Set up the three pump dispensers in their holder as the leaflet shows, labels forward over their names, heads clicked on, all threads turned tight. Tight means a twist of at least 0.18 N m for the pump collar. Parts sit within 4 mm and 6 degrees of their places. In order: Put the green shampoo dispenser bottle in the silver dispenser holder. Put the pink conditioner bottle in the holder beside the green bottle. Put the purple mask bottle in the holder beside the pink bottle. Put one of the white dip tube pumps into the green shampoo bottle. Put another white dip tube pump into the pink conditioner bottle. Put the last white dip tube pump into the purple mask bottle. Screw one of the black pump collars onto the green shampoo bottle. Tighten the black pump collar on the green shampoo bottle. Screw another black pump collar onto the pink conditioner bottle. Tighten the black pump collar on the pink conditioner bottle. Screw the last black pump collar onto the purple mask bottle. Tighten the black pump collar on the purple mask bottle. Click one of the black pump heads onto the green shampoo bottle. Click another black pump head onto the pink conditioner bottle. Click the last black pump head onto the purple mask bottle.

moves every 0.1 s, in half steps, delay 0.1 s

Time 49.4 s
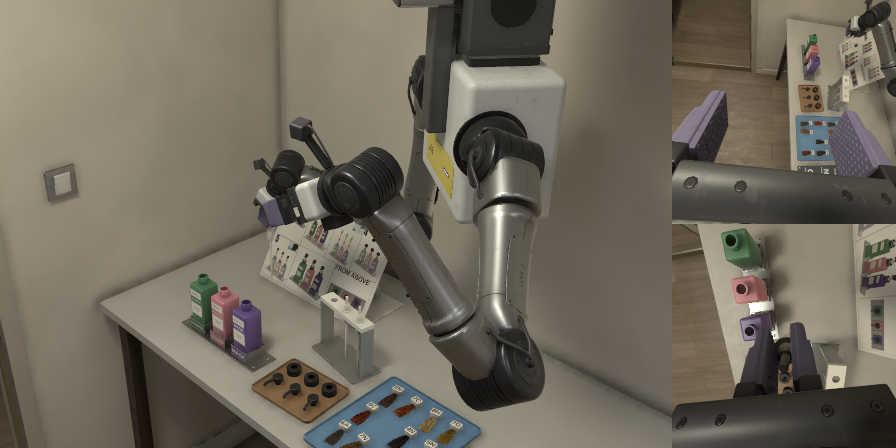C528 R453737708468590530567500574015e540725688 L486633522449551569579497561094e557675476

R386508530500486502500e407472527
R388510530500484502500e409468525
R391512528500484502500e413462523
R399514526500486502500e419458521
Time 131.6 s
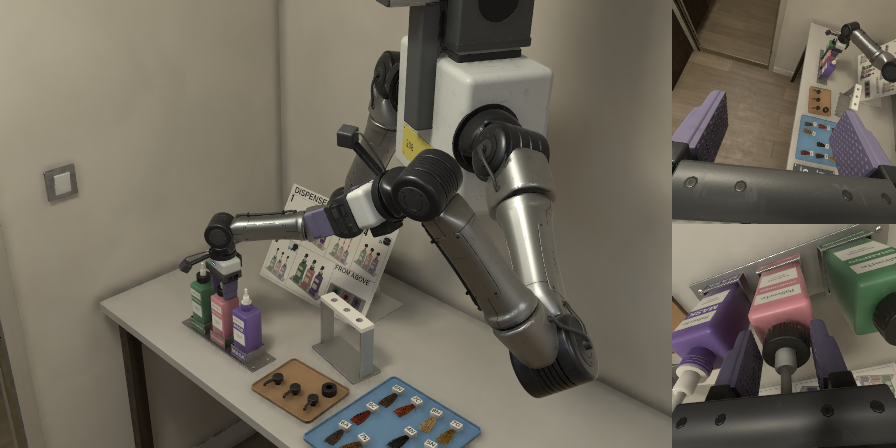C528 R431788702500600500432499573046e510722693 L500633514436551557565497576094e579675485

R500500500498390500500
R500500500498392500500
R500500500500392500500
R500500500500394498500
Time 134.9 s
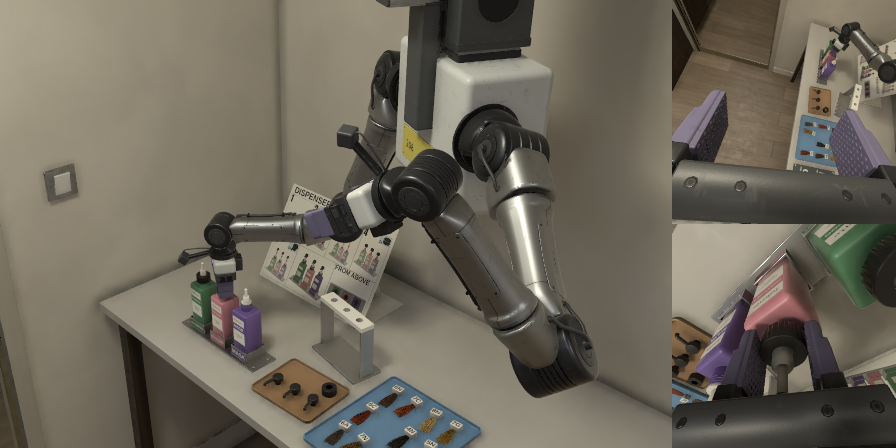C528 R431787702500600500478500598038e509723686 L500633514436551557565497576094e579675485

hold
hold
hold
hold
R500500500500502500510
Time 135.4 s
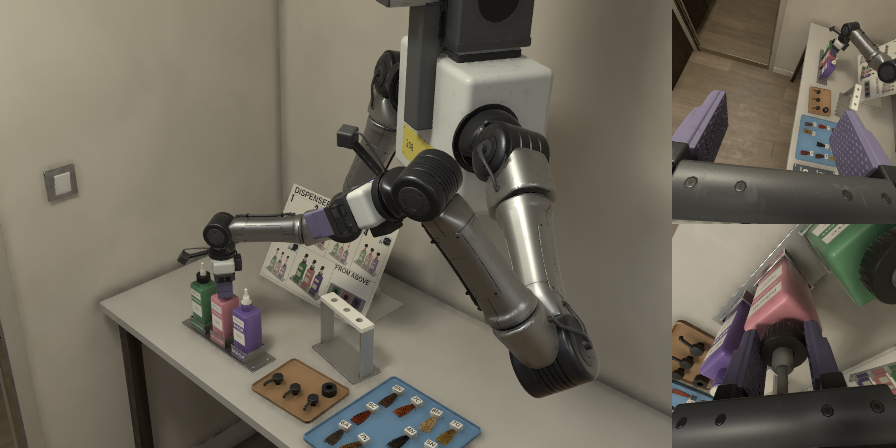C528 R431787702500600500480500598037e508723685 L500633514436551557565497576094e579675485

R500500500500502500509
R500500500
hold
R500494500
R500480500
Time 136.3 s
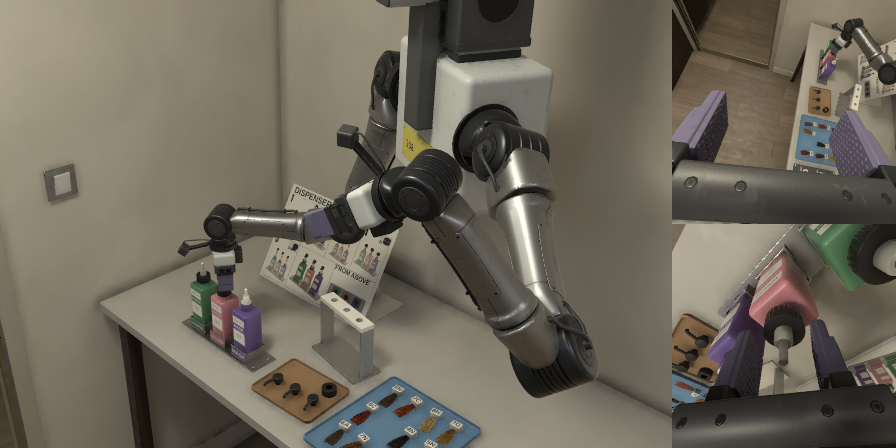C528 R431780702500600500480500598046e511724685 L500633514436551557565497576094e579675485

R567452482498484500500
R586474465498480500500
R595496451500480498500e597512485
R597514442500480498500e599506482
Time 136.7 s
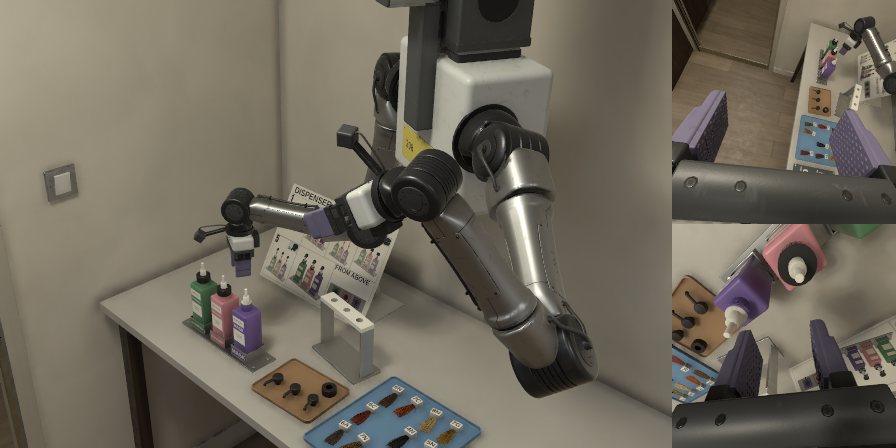C528 R445769699499600500469500595046e526727684 L500633514436551557565497576094e579675485

R593526439500478498500e597500479
R589536437500480500500e591496477
R584542435500480500500e585492477
R582546435500482500500e579488478
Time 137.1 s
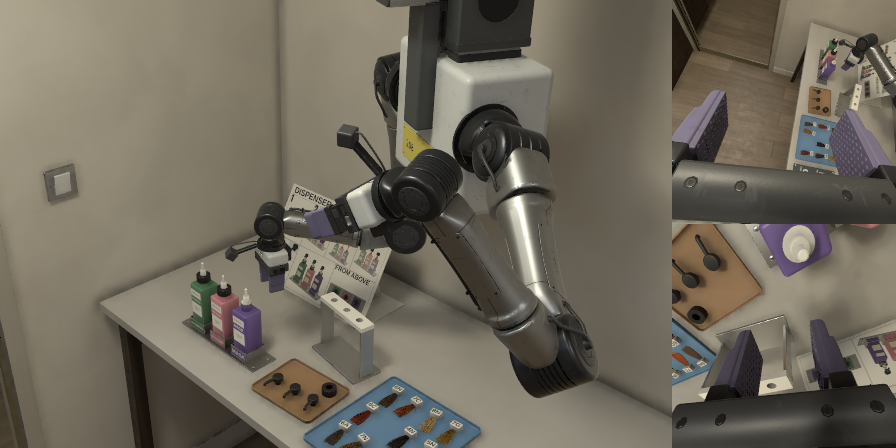C528 R465774686500600500454499589046e547727680 L500633514436551557565497576094e579675485

R577550436500482500500e569486478
R572556434498482498500e561484481
R570560434498482498500e551484481
R566564434500482500500e543486486
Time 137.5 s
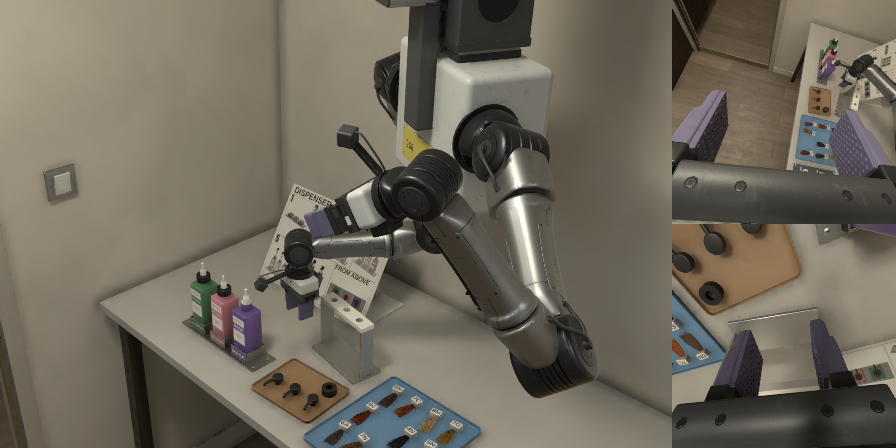C528 R484787669500600500441500581046e565723674 L500633514436551557565497576094e579675485

R560568435500482500500e528490500
R554572435500484500500e513496509
R543574440500484500500e498500498
R527572444500486500500e483506485
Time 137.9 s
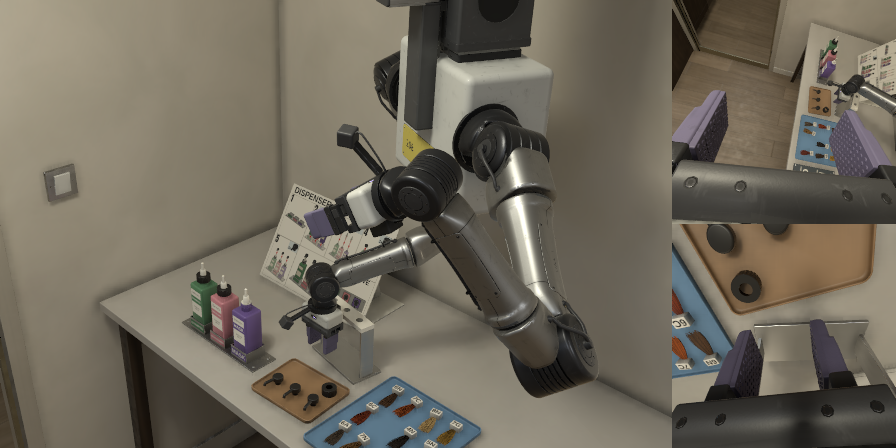C528 R498803655500600500431500572046e568722674 L500633514436551557565497576094e579675485

R512560455498490500500
R501540474500492500500
R497522488
hold
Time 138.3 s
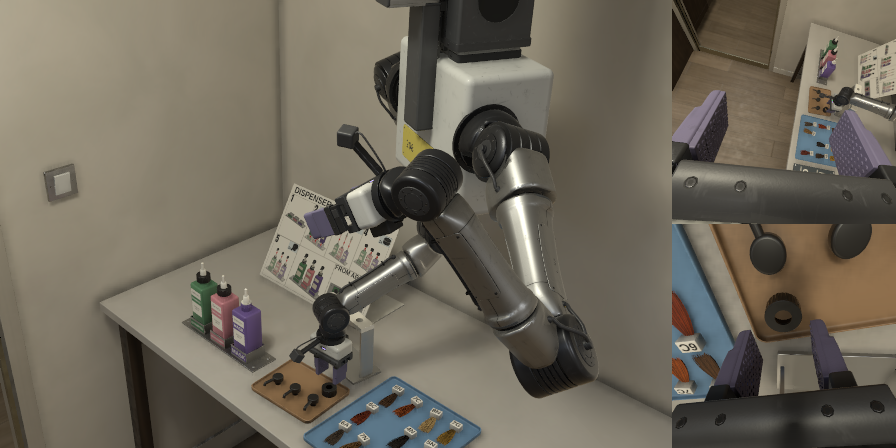C528 R500814647500600501426500567046e564723671 L500633514436551557565497576094e579675485

hold
hold
hold
R498510502
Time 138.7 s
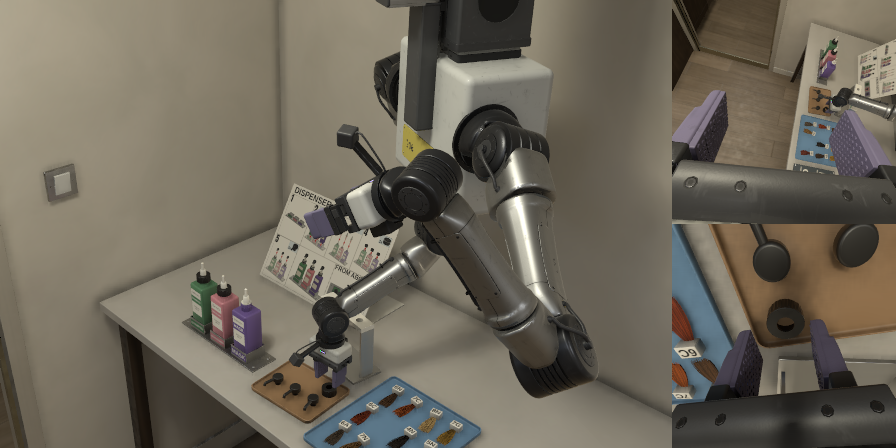C528 R500815647500600501425500567046e563724671 L500633514436551557565497576094e579675485

R498522502498500500500
R498534500
R500542500
R498534500
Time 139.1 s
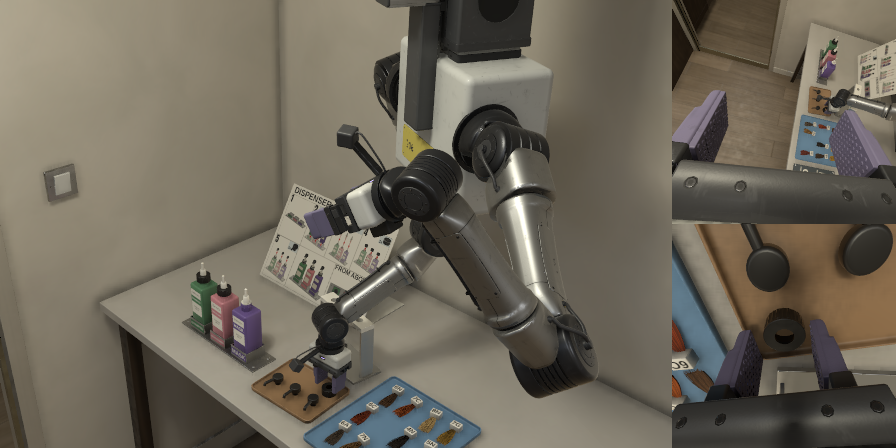C528 R499822647500600500425500567046e559725670 L500633514436551557565497576094e579675485

R500522502
R500510502
hold
hold
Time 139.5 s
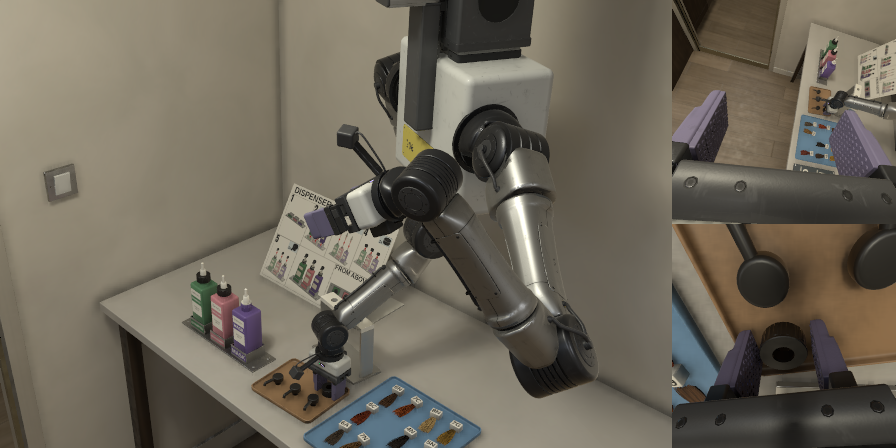C528 R499825647500600500425500567046e557725670 L500633514436551557565497576094e579675485

R500500500500500500487
hold
hold
hold
hold
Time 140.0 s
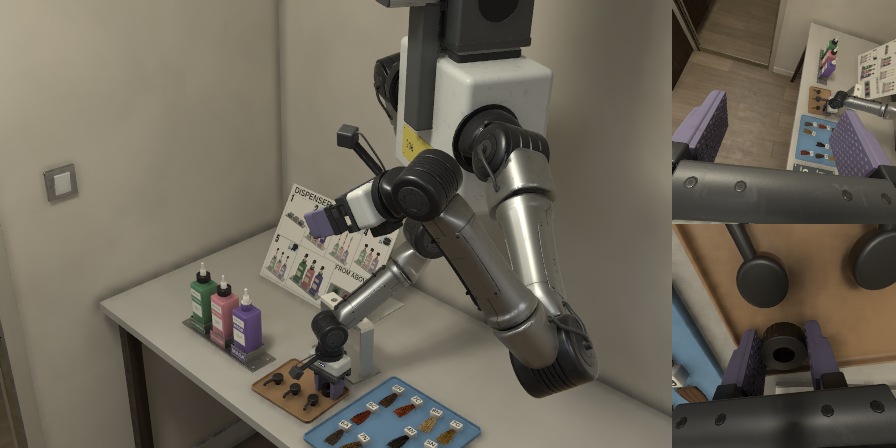C528 R499825647500600500425500567038e557725670 L500633514436551557565497576094e579675485

hold
R500498500500500500495
R500486500
R500472500500496500500
R498464502500478500500e517498523
R494458504500460500500e510500541
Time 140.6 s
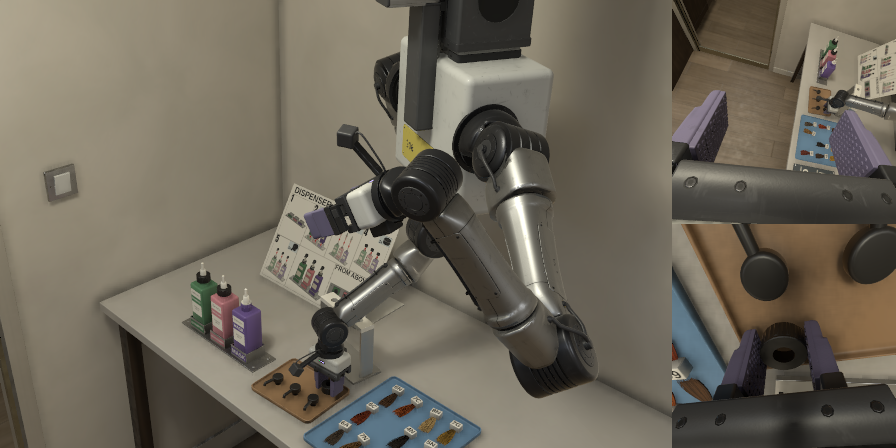C528 R499821647500600500425500566038e559725670 L500633514436551557565497576094e579675485

R489456511500446500500
R483458513500440500500
R479460515500438500500
R477462515500438500500
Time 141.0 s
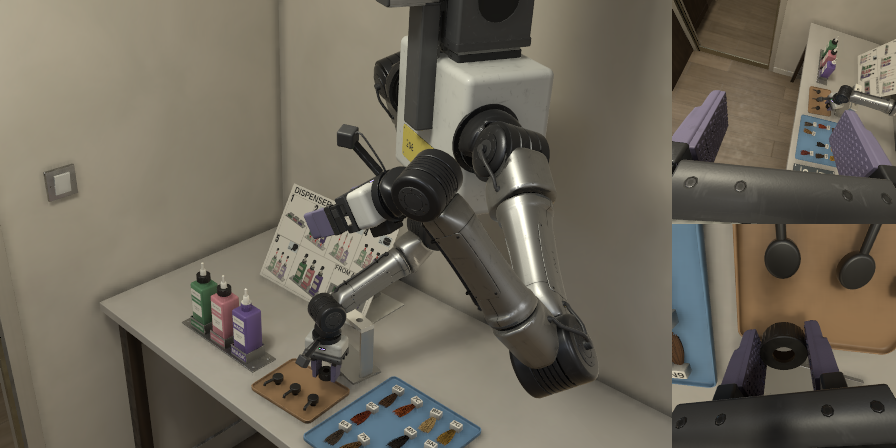C528 R496811649500600500404500527038e559725684 L500633514436551557565497576094e579675485

R475464517500438500500e468502564
R475466517500438500500e462500566
R473468522500436498500
R473468520500438498500
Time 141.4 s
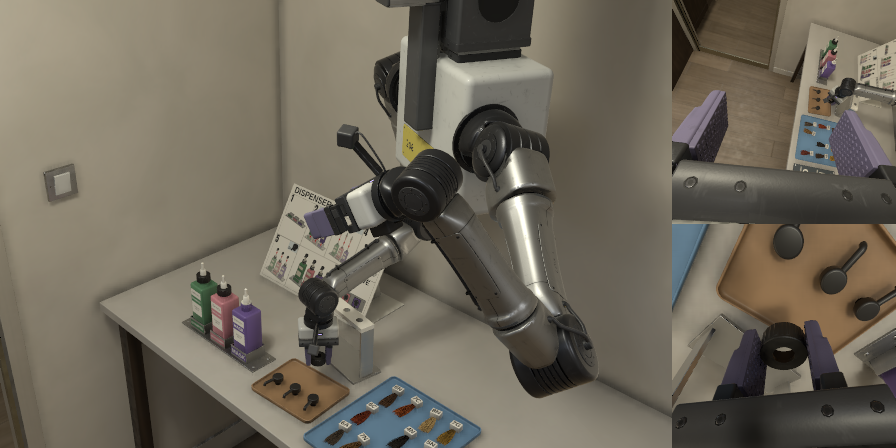C528 R492804653499600500401499485038e554725694 L500633514436551557565497576094e579675485

R471468520500438500500
R473470520500438500500
R473470520500438500500
R471472522500438500500e445482557
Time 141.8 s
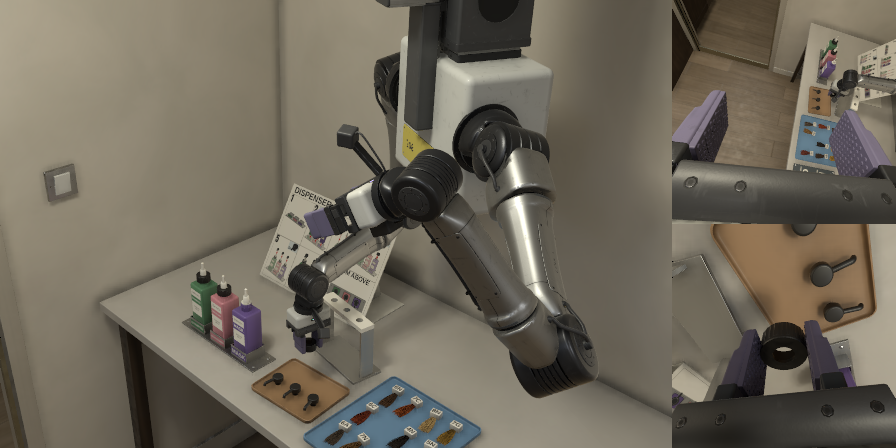C528 R485796657500600500423500436038e542723710 L500633514436551557565497576094e579675485

R471472522500438498500
R471472522500438498500
R471474520500438500500
R471474522500438500500
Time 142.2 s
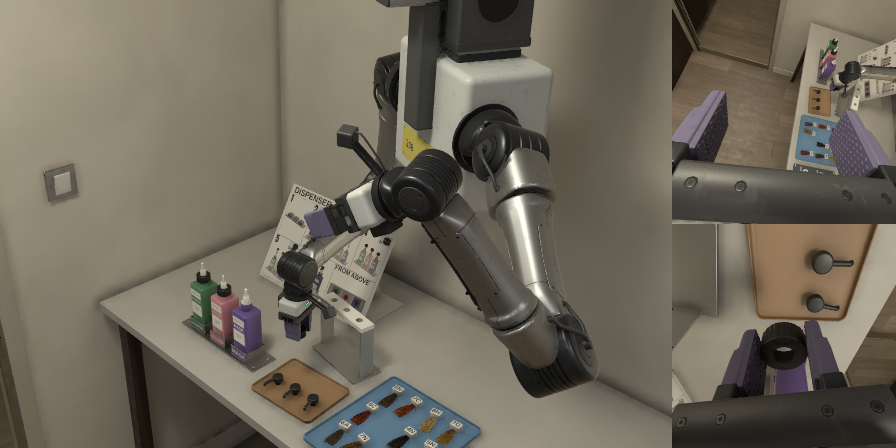C528 R479790661500600500456500410038e533719718 L500633514436551557565497576094e579675485

R471474522500438500500
R471476520500438500500
R471476520500438498500
R471476522500436498500
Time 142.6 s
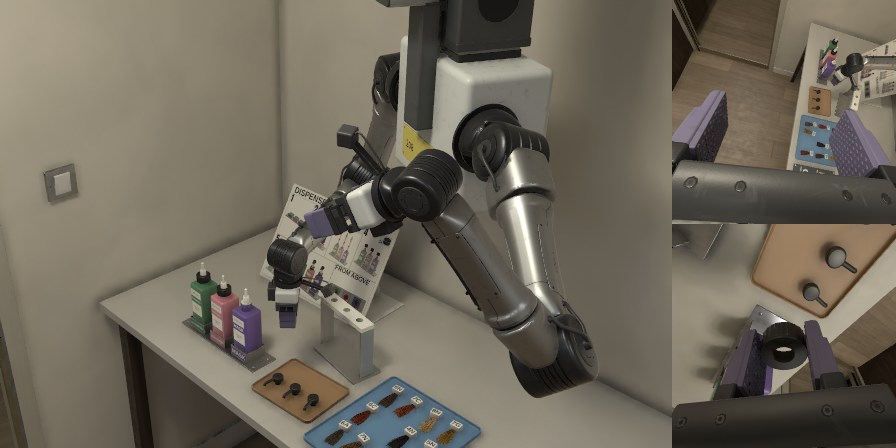C528 R472784667500600500509500400038e519712729 L500633514436551557565497576094e579675485

R471476522500436500500
R473478522500438500500
R471480520500438500500
R471480520500438500500
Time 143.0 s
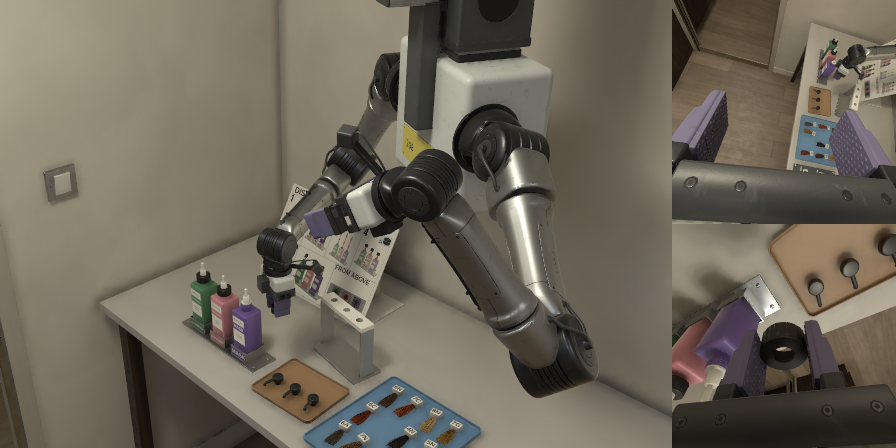C528 R466779671500600500555500416038e509704735 L500633514436551557565497576094e579675485

R473480522500438498500
R473482522500438498500
R471482520500438500500
R471482520500438500500
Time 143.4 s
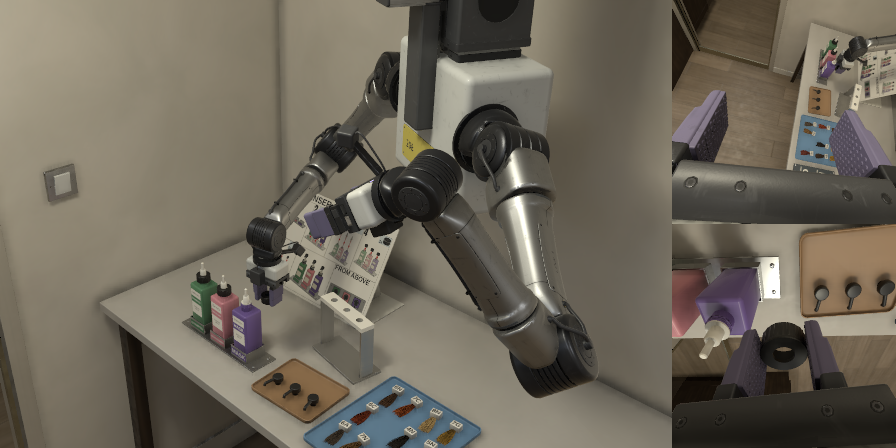C528 R460775676500600500587500451038e502697739 L500633514436551557565497576094e579675485

R473484520500438500500
R473486520500438500500
R475488519500438500500
R475488517500436500500
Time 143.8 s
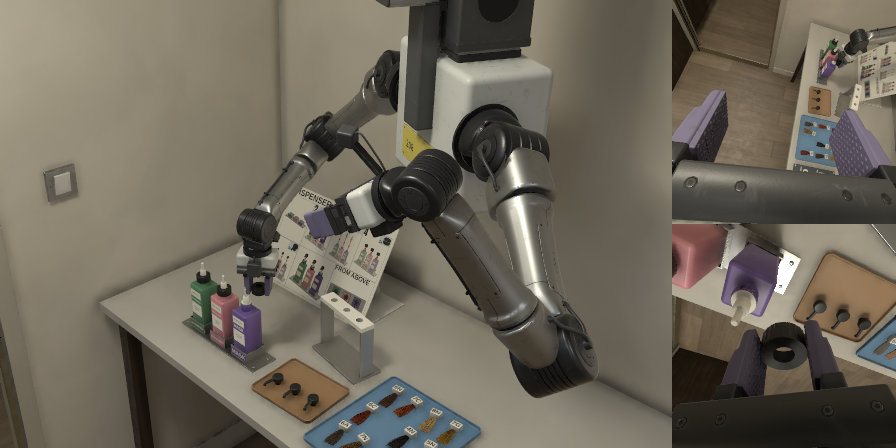C528 R454772680500600500600500490038e497692741 L500633514436551557565497576094e579675485

R477490517500436500500
R477494517500438500500
R479498517500438500500
R483502513500438500500
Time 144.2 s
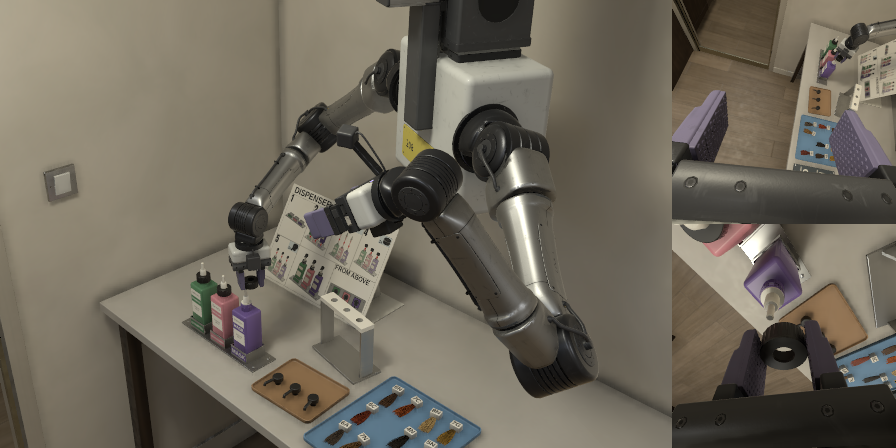C528 R449770684500600500590500543038e492686743 L500633514436551557565497576094e579675485

R486510509500446500500
R492520504500456500500
R496534502500474500500
R500544500
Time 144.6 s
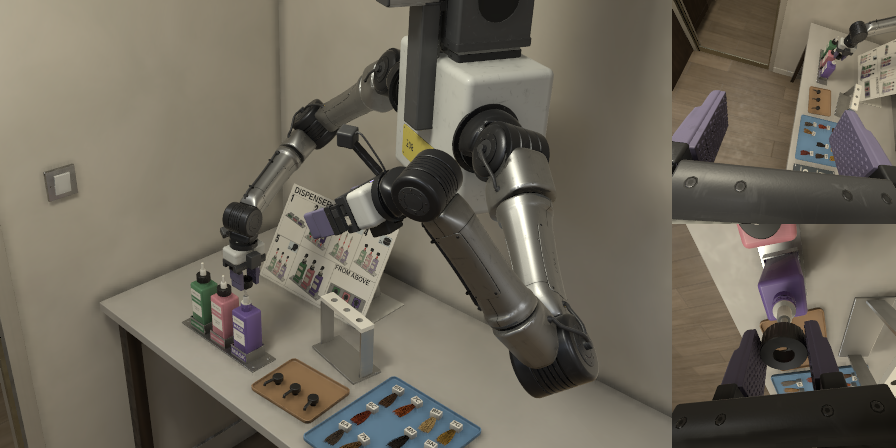C528 R446772686500600500570500572038e490686742 L500633514436551557565497576094e579675485

R502542500
R502534500500500500500
R500518500
hold
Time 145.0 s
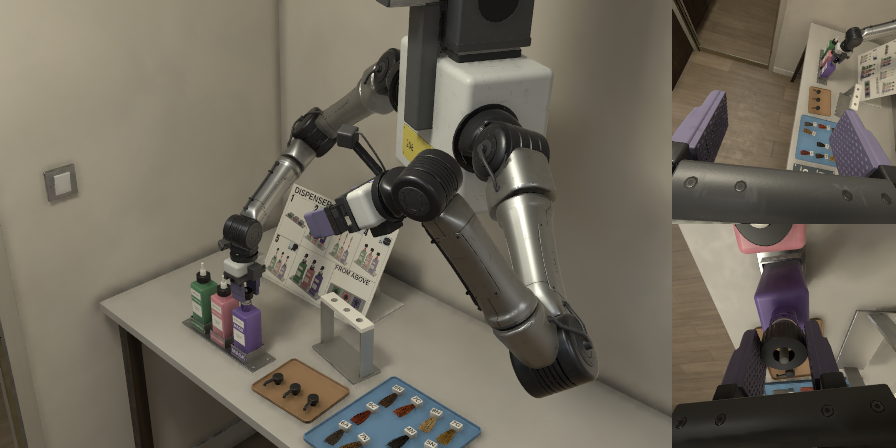C528 R446781686500600500567500574038e490690738 L500633514436551557565497576094e579675485

hold
R500500500
hold
R502502500
R502504498
R502508498
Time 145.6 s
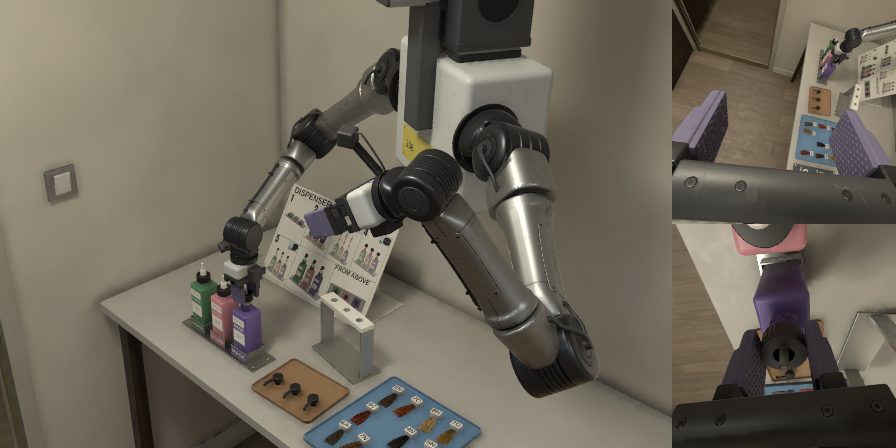C528 R446782686500600500567500574038e490690738 L500633514436551557565497576094e579675485

R500510498
R500508500
R500504500
R498502500
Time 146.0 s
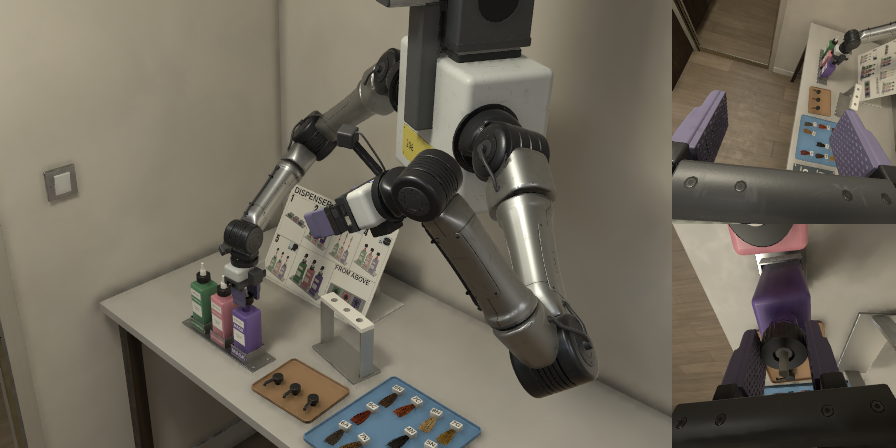C528 R446784686500600500567500574038e491691737 L500633514436551557565497576094e579675485

hold
hold
R500500502
R500504502
R500510502
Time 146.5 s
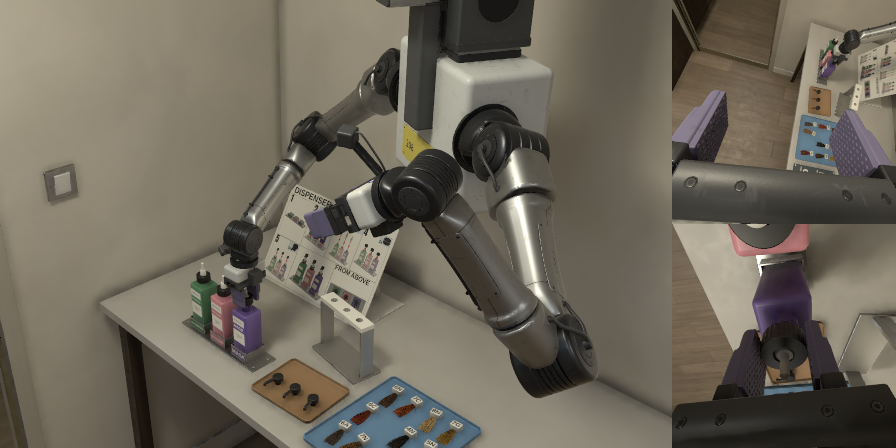C528 R446784686500600500567500574038e491692737 L500633514436551557565497576094e579675485

R500512500
R500510500
R500506500
hold
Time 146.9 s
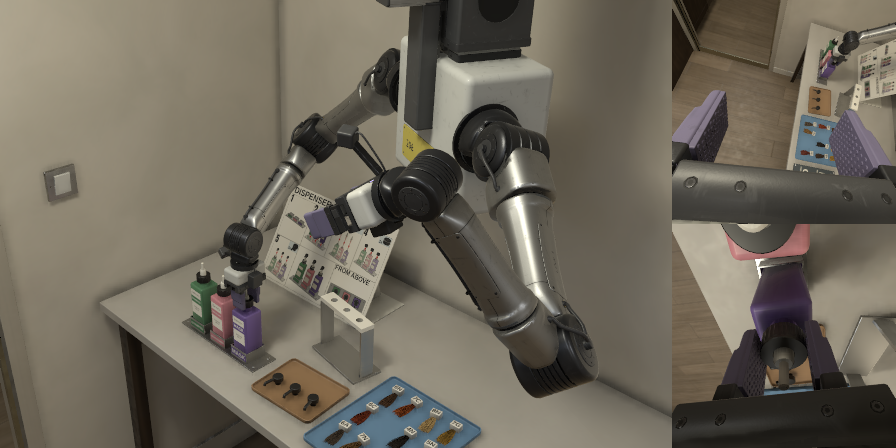C528 R446786686500600500567500574038e491693736 L500633514436551557565497576094e579675485

hold
R500502500500524500500
R500502500500550500500
R500502500502578500500
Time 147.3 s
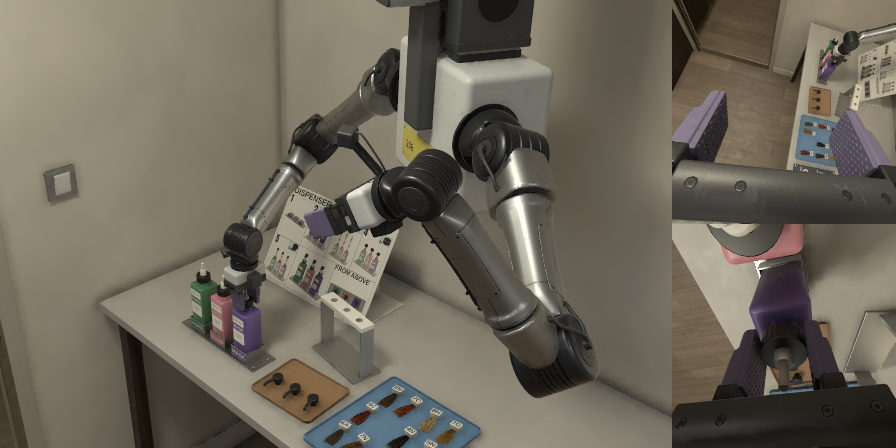C528 R446786686500600500576500565038e491693736 L500633514436551557565497576094e579675485

R500502500502600500500
R500502500500608500500
R502502502500610500500
R502504500500612500500
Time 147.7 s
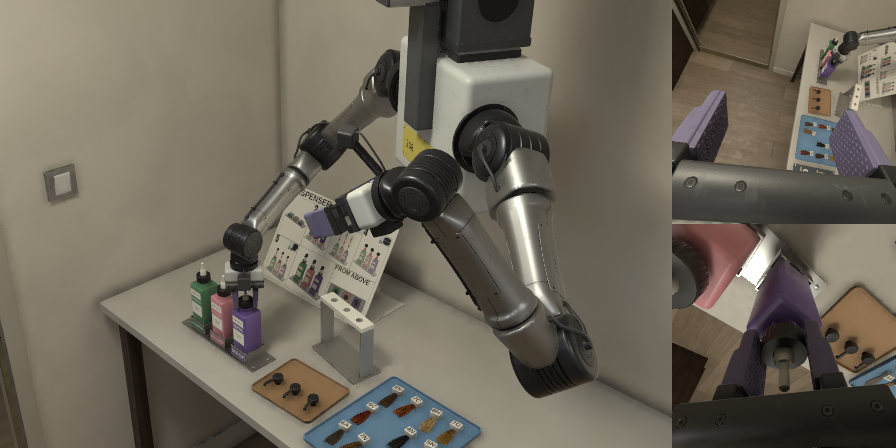C528 R446786686500600500600500497038e495697735 L500633514436551557565497576094e579675485

R502504500500612500500
R502504500500610500500
R502504500500610500500
R502504500500610500500
